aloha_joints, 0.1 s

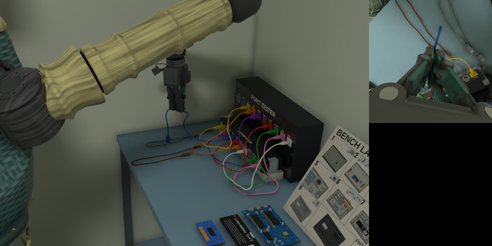R joints 116 31 48 101 107 63 -33, 753 -144 196, 0 -4 -100, 100 1 0, 2. Torso joints 776. Base. Camera -471 -927 862, 76 47 -45, 53 -85 2
[2.025, 0.548, 0.846, 1.770, 1.875, 1.097, -0.575, 0.02, 0.776, 0.000, 0.000, 0.000]

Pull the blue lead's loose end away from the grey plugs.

[2.026, 0.562, 0.836, 1.782, 1.865, 1.095, -0.581, 0.00, 0.776, 0.000, 0.000, 0.000]
